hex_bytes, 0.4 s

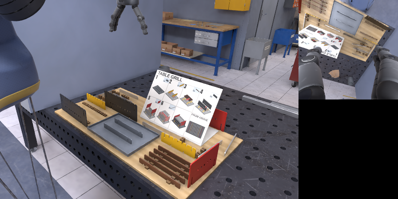R -100 192 1201, 0 100 0, -91 0 41, 152, tips 0 -92 177, 15 90 178, -15 90 178. Base. Camera 725, 1 44 90, 100 -2 0

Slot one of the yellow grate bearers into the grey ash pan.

8077D580480080080000080080080080080080080080080084A8D3853
